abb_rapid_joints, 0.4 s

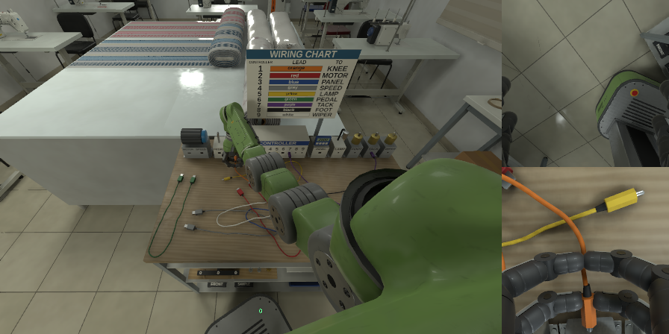R joints 9 51 8 36 138 127 69, 645 -272 31, -12 7 -99, 53 85 0, 0, tips 18 -7 131, 18 5 132, -18 13 128, -18 -10 129. L joints 54 -20 59 74 61 -149 119, 299 499 26, 0 0 -100, 38 -93 0, 126, tips 18 74 147, 18 -74 147, -18 -74 147, -18 74 147. Torso joints 720. Base. Head -30 50. Camera 101 -38 712, 56 -32 -76, -50 -87 0
T_ROB_R: MoveAbsJ [8.9,51.1,7.7,35.7,137.8,127.4,68.5], vmax, fine, tool0;
T_ROB_R: g_MoveTo 0.0;
T_ROB_R: Set_thumb [18.5,-7.0,131.1];
T_ROB_R: Set_index [18.4,5.3,131.9];
T_ROB_R: Set_middle [-18.4,12.7,128.2];
T_ROB_R: Set_ring [-18.4,-9.6,128.9];
T_ROB_L: MoveAbsJ [54.2,-20.0,59.4,73.9,61.1,-149.3,119.2], vmax, fine, tool0;
T_ROB_L: g_MoveTo 126.1;
T_ROB_L: Set_thumb [18.4,74.0,146.6];
T_ROB_L: Set_index [18.4,-74.1,146.5];
T_ROB_L: Set_middle [-18.4,-74.1,146.5];
T_ROB_L: Set_ring [-18.4,74.1,146.5];
Set_torso [719.6];
Set_base [0.0,0.0,0.0];
Set_head [-30.0,49.7];

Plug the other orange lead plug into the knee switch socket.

T_ROB_R: MoveAbsJ [9.2,53.2,6.0,34.2,138.9,125.6,69.3], vmax, fine, tool0;
T_ROB_R: Set_thumb [18.9,10.7,117.2];
T_ROB_R: Set_index [18.4,-21.2,109.3];
T_ROB_R: Set_middle [-18.4,-9.3,114.0];
T_ROB_R: Set_ring [-18.4,13.2,113.6];
